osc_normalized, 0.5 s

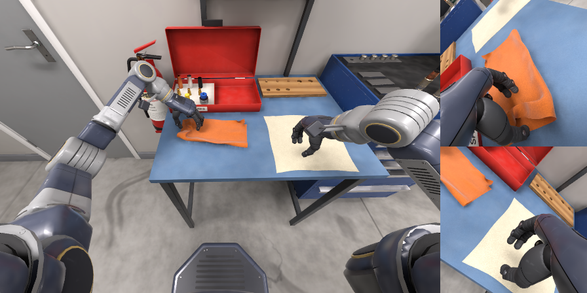R 405 -242 960, -1 0 -100, 99 12 -1, 35, tips 15 22 124, 24 72 125, 6 72 126, -10 40 66, -21 39 59. L 577 124 872, 0 -4 -100, 8 100 -4, 57, tips 15 -11 124, 24 -83 126, 6 -83 126, -10 -41 66, -22 -39 60. Base. Head 0 52. Camera 109 -1 1340, 61 0 -79, 0 -100 0

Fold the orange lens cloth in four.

[0.000, 0.000, 0.000, 0.000, 0.000, 0.000, 0.27, 0.000, 0.000, 0.000, 0.000, 0.000, 0.000, 0.000, 0.000, 0.000, 0.000, 0.000, 0.000, 0.000, 0.000, 0.000, 0.005, 0.048, -0.002, 0.000, 0.000, 0.000, -0.19, 0.000, 0.000, 0.000, 0.000, 0.000, 0.000, 0.000, 0.000, 0.000, 0.000, 0.000, 0.000, 0.000, 0.000, 0.000, 0.000, 0.000, 0.000, 0.000, 0.000]
